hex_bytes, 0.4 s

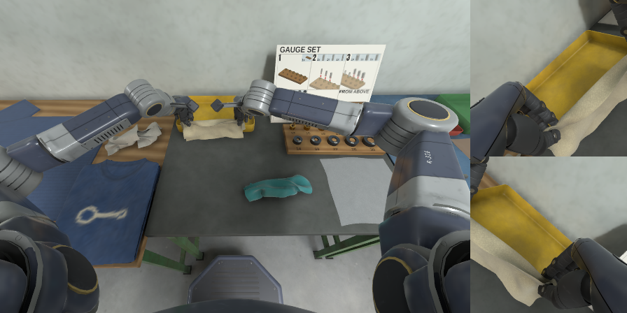R 14 462 487, -6 99 10, -17 -10 98, 0, tips 15 40 125, 22 52 126, 4 49 126, -12 47 122, -28 49 109. L -168 463 488, 5 99 10, -17 11 -98, 0, tips 16 -36 125, 22 -50 126, 3 -51 125, -13 -47 122, -28 -49 109. Base. Head 0 54. Camera 582, 0 82 58, 100 0 0

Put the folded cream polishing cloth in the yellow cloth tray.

7C09078E97F07F67FDFFF8008008008008008008008008008008008008008008007C36FF8EE812800804FFF800800800800800800800800800800800800800800800800800800800800
